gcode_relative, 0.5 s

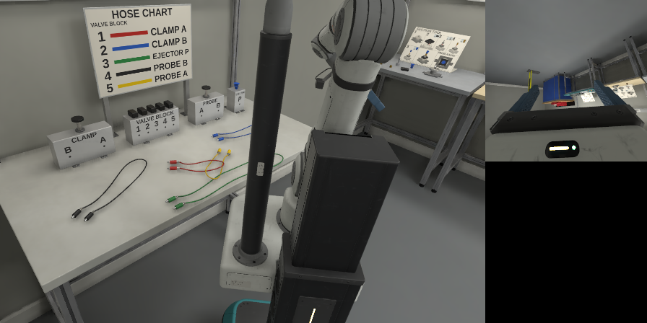R 298 -171 1189, 4 -75 -66, 100 5 0, 110. Base. Camera -629 168 1513, 84 3 -54, 8 -99 7

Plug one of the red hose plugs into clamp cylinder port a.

G91 G1 X0.0 Y0.0 Z-27.6
